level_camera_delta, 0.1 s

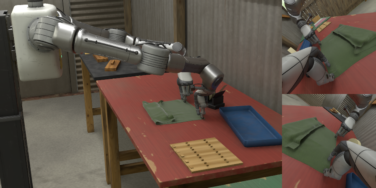R 242 664 1739, 0 100 0, -19 0 98, 17, tips 15 27 134, 17 74 135, 7 47 79, -11 43 70. L 188 664 1970, 0 100 0, -19 0 98, 14, tips 15 -30 133, 17 -73 134, 7 -47 79, -11 -43 71. Base. Camera 680, -1 31 95, 100 4 0

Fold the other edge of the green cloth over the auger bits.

R500503500500500500483t502517495i502484495m500500497r500500497 L500503501500500500486t501487497i502514497m500500497r500500497 B500500500
